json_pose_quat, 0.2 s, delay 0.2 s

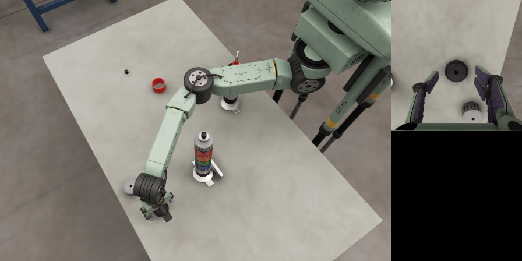R 853 60 40, 0 0 -100, 100 5 0, 78. Base. Camera 867 342 1117, -24 -39 -89, -84 54 -1
{"arm": {"position": [0.853, 0.060, 0.040], "rotation": [0.002, -0.688, -0.725, 0.002], "gripper": 0.078}, "base": [0.000, 0.000, 0.000]}

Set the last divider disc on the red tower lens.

{"arm": {"position": [0.852, 0.059, 0.026]}}
